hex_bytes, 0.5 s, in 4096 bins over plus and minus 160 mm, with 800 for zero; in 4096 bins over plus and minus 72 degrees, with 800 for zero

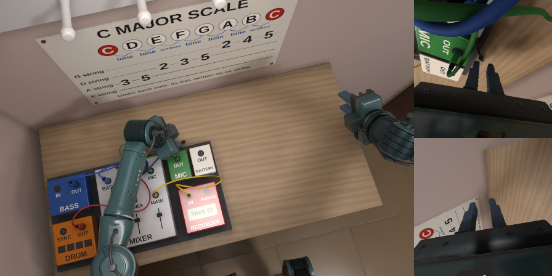R 330 808 321, -17 71 68, 28 70 -66, 26. L -106 982 270, 30 94 16, -46 -1 89, 16. Base. Camera 1039, -1 96 27, 100 1 0

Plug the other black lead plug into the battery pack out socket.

800800800800800800C447F37F688481B88C5F9CFF800800800
